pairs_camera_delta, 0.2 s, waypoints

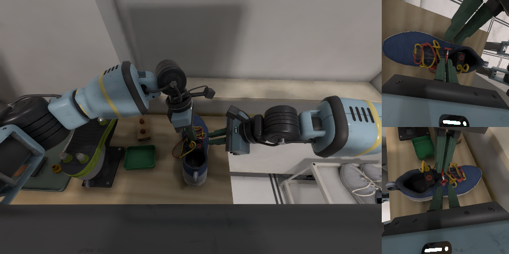R 67 39 506, -67 21 71, 13 -91 39, 14. L 6 29 509, 27 72 64, -5 68 -73, 4. Base. Head 0 54. Camera 1350, 0 -59 -81

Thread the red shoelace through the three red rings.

R: position x=-3 y=+2 z=+4 rotation rx=+0.2 ry=+0.0 rz=+0.0 | L: position x=+7 y=+2 z=+1 grip=-4
